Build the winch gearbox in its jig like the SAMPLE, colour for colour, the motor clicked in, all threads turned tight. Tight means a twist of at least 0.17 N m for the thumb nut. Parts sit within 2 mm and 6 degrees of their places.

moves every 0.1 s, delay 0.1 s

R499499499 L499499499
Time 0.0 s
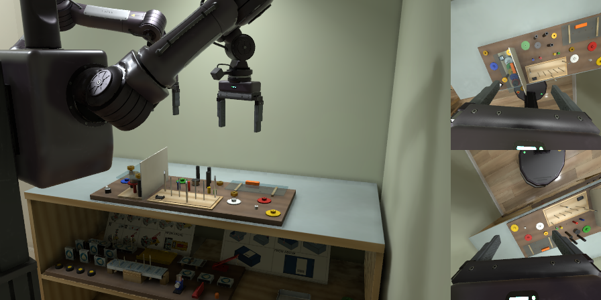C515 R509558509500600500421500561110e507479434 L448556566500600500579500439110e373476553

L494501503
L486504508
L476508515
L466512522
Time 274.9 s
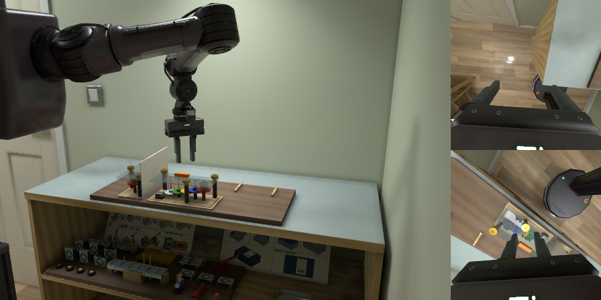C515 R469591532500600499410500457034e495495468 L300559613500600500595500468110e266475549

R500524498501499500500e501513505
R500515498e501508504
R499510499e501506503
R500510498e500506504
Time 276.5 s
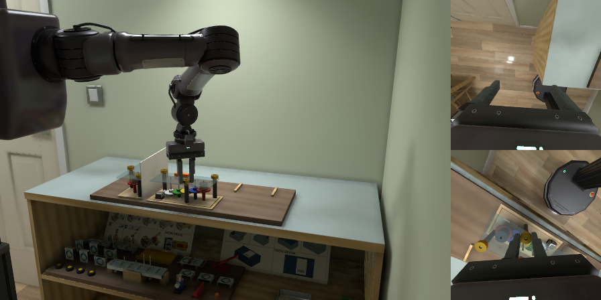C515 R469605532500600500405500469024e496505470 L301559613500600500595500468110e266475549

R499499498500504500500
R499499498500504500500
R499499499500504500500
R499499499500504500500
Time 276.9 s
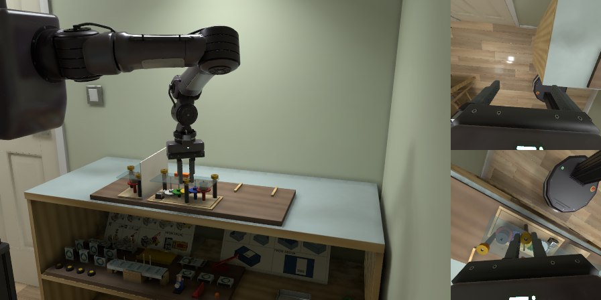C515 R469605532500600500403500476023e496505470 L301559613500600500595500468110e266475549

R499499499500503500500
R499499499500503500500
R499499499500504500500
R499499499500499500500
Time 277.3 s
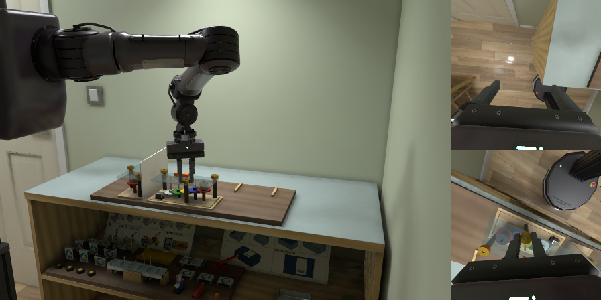C515 R469605532500600500402500481023e496505470 L301559613500600500595500468110e266475549

hold
hold
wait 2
R499499499500499500511
hold
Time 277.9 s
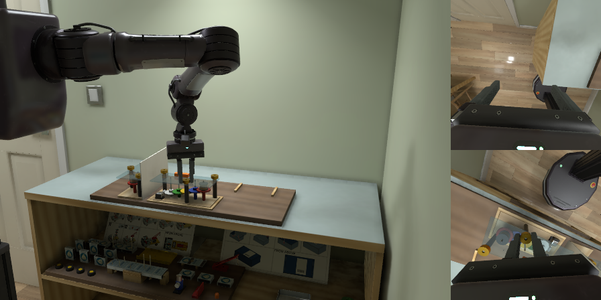C515 R469605532500600500402500480023e496505470 L301559613500600500595500468110e266475549

hold
hold
hold
hold
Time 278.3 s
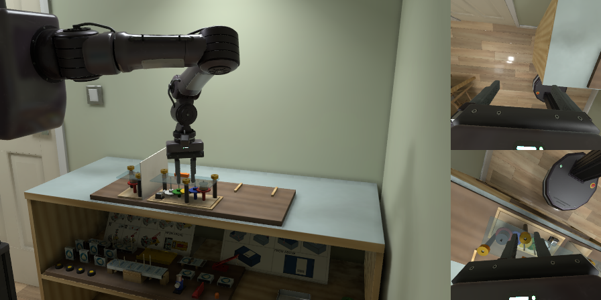C515 R469605532500600500402500479034e496505470 L300559613500600500595500468110e266475549

R501500499
hold
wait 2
R499499499500500500493
R499499499500502500500
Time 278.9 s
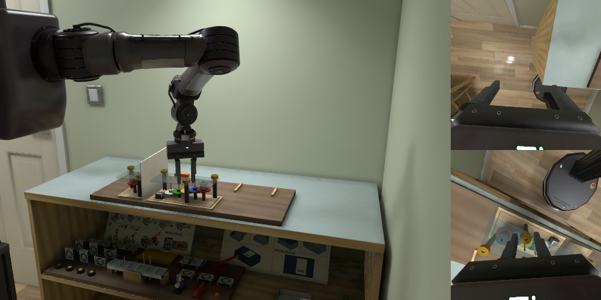C515 R469605532500600500402500479034e495505470 L300559613500600500595500468110e266475549

R499499499500511500500
R500499499500522500500
R500499499500527500500
R500500498500527500493
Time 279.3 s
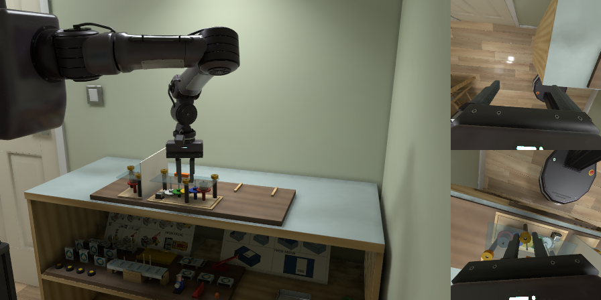C515 R469605532500600500400500507027e496506470 L300559613500600500595500468110e266475549

R500500498500527500500
R498500498500527500500
R499500499500527500500e499499502
R499500499500527501493
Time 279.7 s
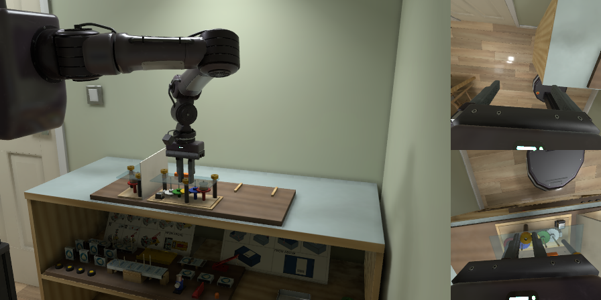C515 R469605532500600500409500542024e496506469 L301559613500600500595500468110e266475549

R499499499500527501500
R499499499500525500492
R499499499501517500500
R499499499501507500511
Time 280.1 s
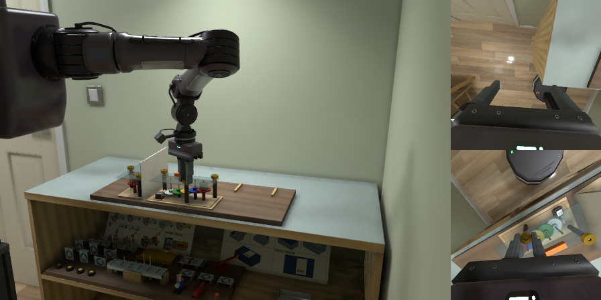C515 R469605532500600500431500572023e496507469 L301559613500600500595500468110e266475549

hold
hold
hold
hold
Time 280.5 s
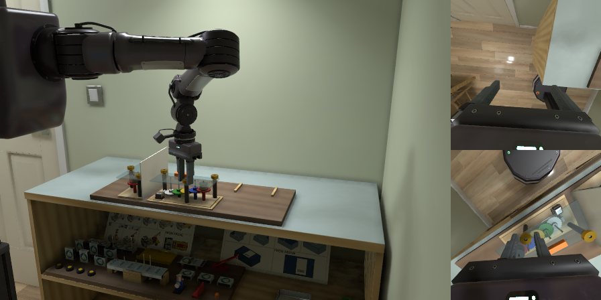C515 R469605532500600500433500574034e496507469 L300559613500600500595500468110e266475549

hold
R501492499
R502484500499498500500
R510482504499488500500
R520485509500477500500
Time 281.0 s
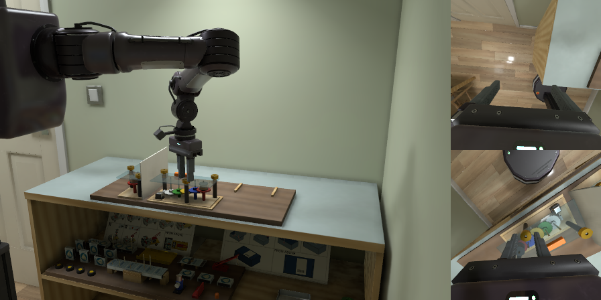C515 R469602532500600500432500573034e496506468 L301559613500600500595500468110e266475549

R526491512500471500500e499492507
R528496512500468500500
R530499513500467500500
R529502512500468500500
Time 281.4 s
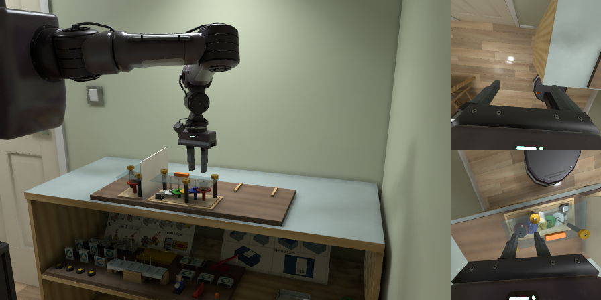C515 R480598537500600500408500540034e495504469 L300559613500600500595500468110e266475549

R523507510501472500500
R518510508501478499500
R510511504500488499500
R503511500
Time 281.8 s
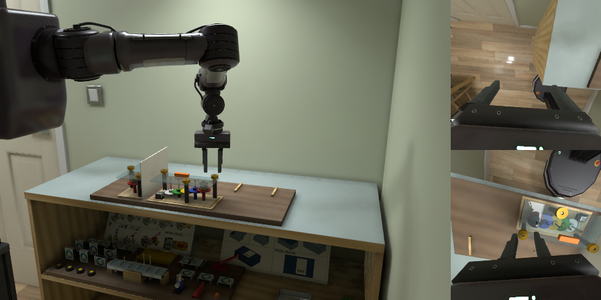C515 R491601542499600500400499499034e495504474 L301559613500600500595500468110e266475549

R499510498
R499508499
hold
R500501499
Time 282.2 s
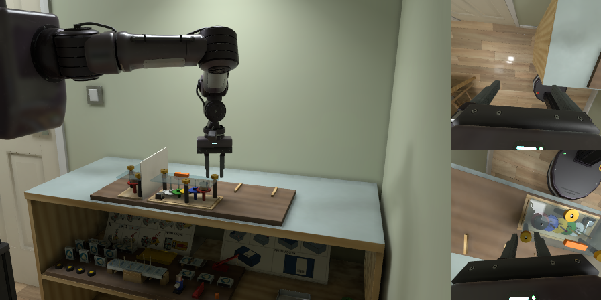C515 R491605542500600499400500496034e495505475 L300559613500600500595500468110e266475549

hold
hold
R498498499501499500493
R498498498501501500500
R499498498500511500500
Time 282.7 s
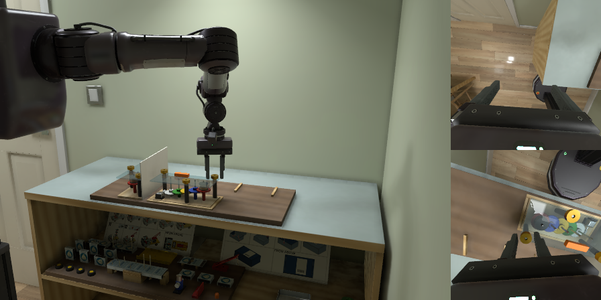C515 R491605542500600500400500495034e495505475 L301559613500600500595500468110e266475549

R499499499500522500500e499499504
R499500499500527500493
R499499499500527500500
R498499498500527501493
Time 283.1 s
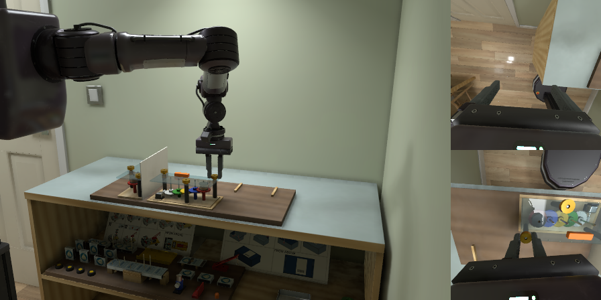C515 R491605542500600500403500523024e495505475 L301559613500600500595500468110e266475549

R498499499500528501500
R498499499500528500500
R498499499500528500500
R498499499500528500500e500499503
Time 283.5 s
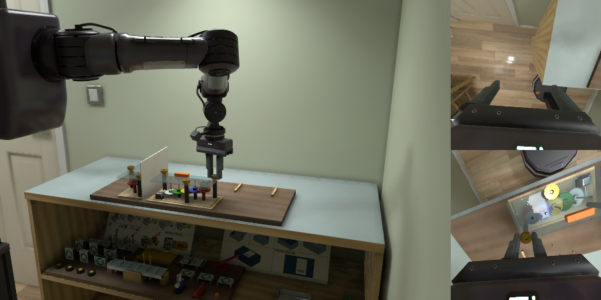C515 R491605542500600500420500560024e495506474 L301559613500600500595500468110e266475549

R498499500500526500500
R499499500500516500500
R499499499501505501511
hold
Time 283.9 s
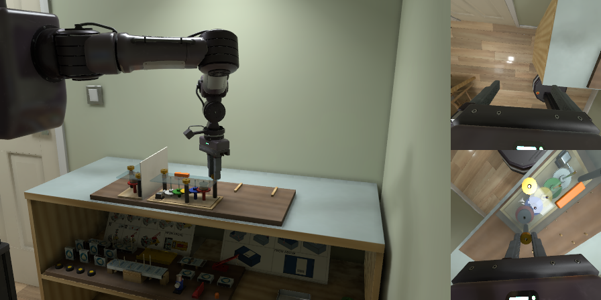C515 R491605542500600500445500584023e495507474 L301559613500600500595500468110e266475549

R499499499500500500500
hold
hold
hold
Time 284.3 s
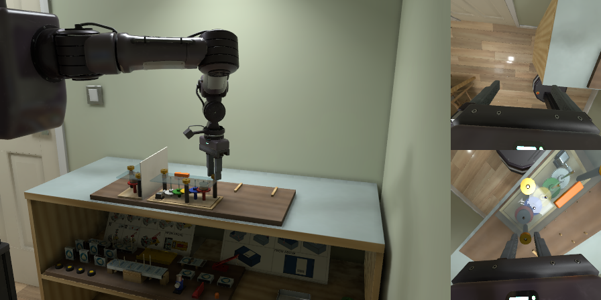C515 R491605542500600500446500584034e495507474 L300559613500600500595500468110e266475549

hold
hold
R499492499
R498484499500498500500
R490482503500490500500
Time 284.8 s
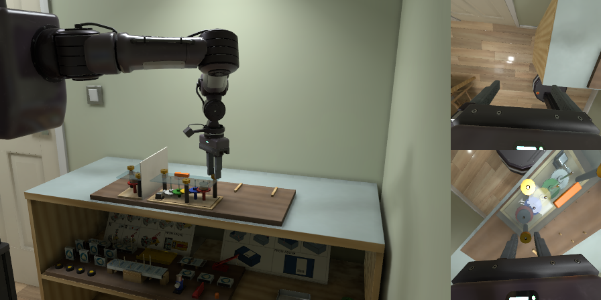C515 R491603542500600500445500584034e495506474 L301559613500600500595500468110e266475549

R480484506500480500500
R473490508500473500500
R470495510500469500500
R469498510500468500500e496494521
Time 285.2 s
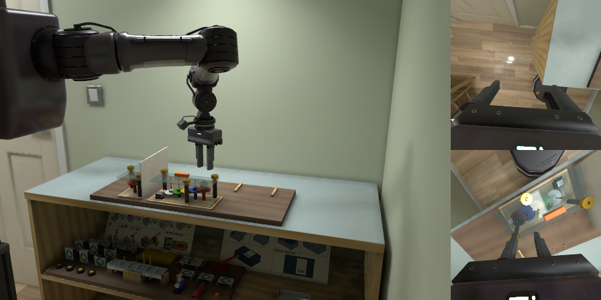C515 R480597546500600500417500556034e495504478 L300559613500600500595500468110e266475549

R469499510500469500500
R470499510500469500500
R470500509500468500500
R470500509501468500500
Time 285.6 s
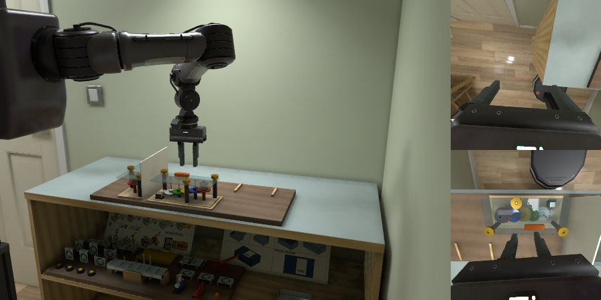C515 R466597551500600500401500511034e492503487 L300559613500600500595500468110e266475549

R470499509501469500500e491495524
R470500509500469500500
R471502510500470500500
R475507508500474501500
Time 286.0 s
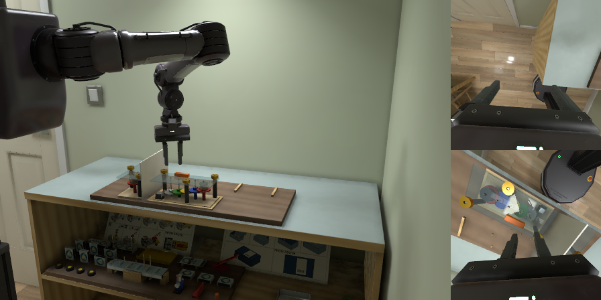C515 R453598555500600500407500464034e488501496 L300559613500600500595500468110e266475549

R481510505500480501500
R490511502500489500500
R497511500
R501510498
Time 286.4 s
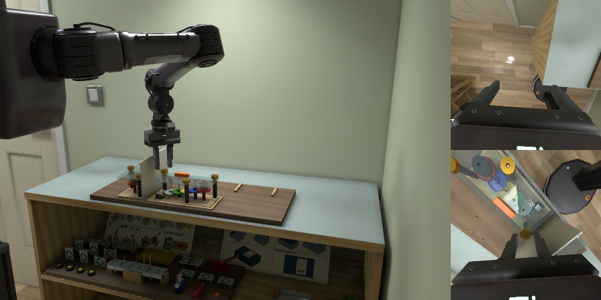C515 R448602557500600500416500446034e486502501 L300559613500600500595500468110e266475549

R501508498
R501505499
hold
hold
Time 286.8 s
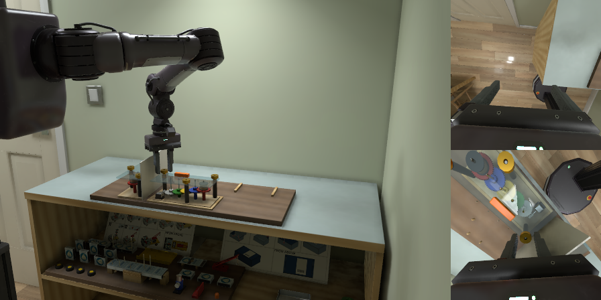C515 R448605557500600500415500447034e486504502 L300559613500600500595500468110e266475549

R500499498
R500499498500500500493
R500499498
R500499498501502500500
R500499498501512500493e499499501
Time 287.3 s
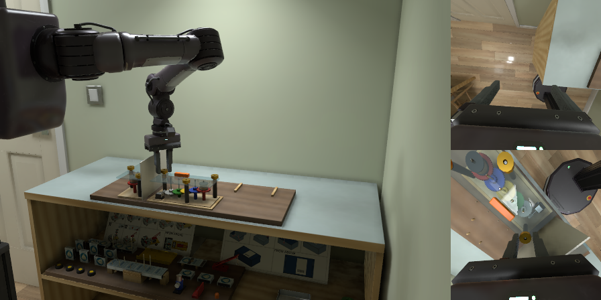C515 R448605557500600500415500448027e486504502 L300559613500600500595500468110e266475549

R500500498500522500500
R499500497499527500493
R499500497500528501500
R499500497500528501493
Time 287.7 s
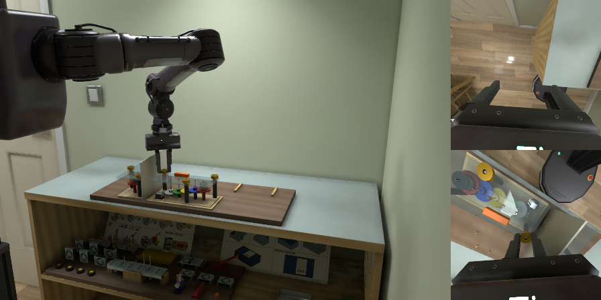C515 R448605557500600501402500482023e486505501 L300559614500600500595500468110e266476549

R499500497500528500500
R499500497499529501500e499502502
R498500498500529501500
R499500499500528500500
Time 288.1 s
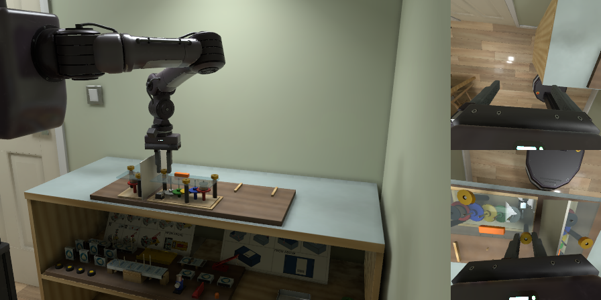C515 R448605557500600500402500518024e487506501 L301559613500600500595500468110e266475549

R499500499500526500500
R499500499500517501500
R499499499500506501510
hold
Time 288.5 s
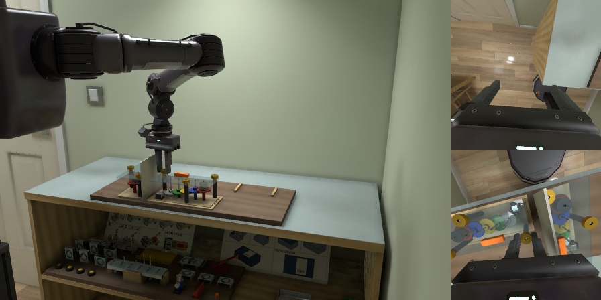C515 R448605557500600500412500547023e487508500 L300559613500600500595500468110e266475549

hold
hold
hold
hold
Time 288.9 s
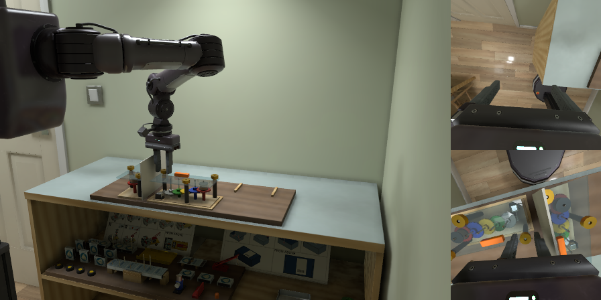C515 R448605557500600500412500547034e487508500 L300559613500600500595500468110e266475549

hold
R501500498
hold
hold
hold
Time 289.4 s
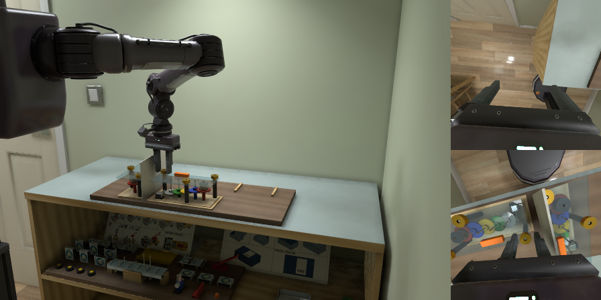C515 R448605557500600500412500547034e487508500 L300559613500600500595500468110e266475549

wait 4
R501491498
R501482498
R501470498500499500500e500485498
R504461495500498500500e500472496
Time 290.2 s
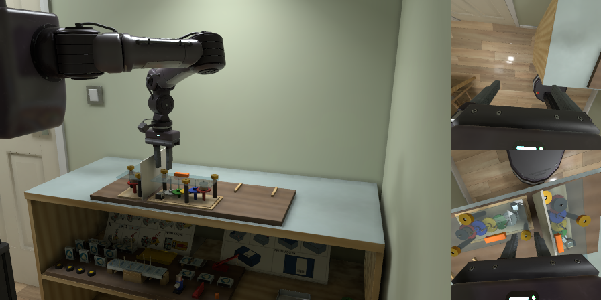C515 R448600556500600500412500547034e487507499 L300559613500600500595500468110e266475549

R512459488500494500500e503463485
R520462481500490500516e504466477
R524470477500487500500e508479469
R526478475500487500500e508492469
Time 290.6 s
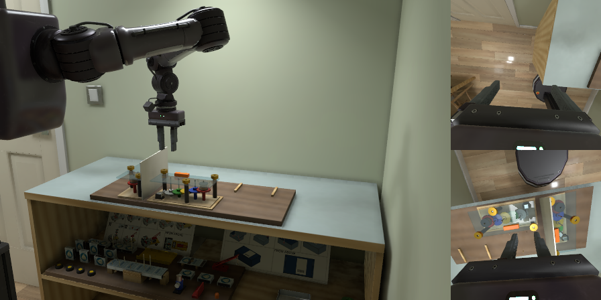C515 R454583551500600501407500536034e489493491 L300559613500600500595500468110e266476549

R521486480499490500500e505494477
R514491487499493500500e501492487
R506495494e499495497
R501498498500499499500e499498502
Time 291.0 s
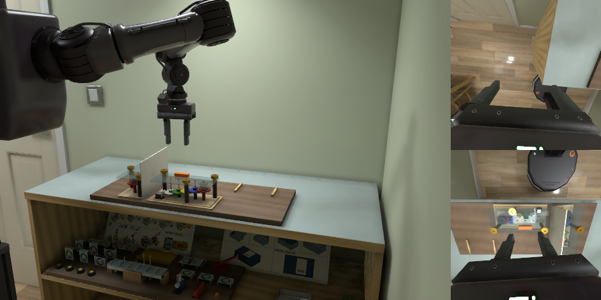C515 R462577544499600500403499523050e492489479 L301559613500600500595500468110e266476549

Re499498503
R500500499500500500500
hold
R502499498500500500493
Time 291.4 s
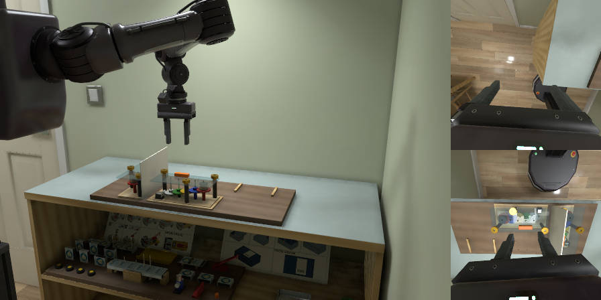C515 R462577544500600500403500523050e492489479 L300559613500600500595500468110e266476549

R509498498500498500500
R518496498500495500500
R532497497500491500500
R543501496500488500500
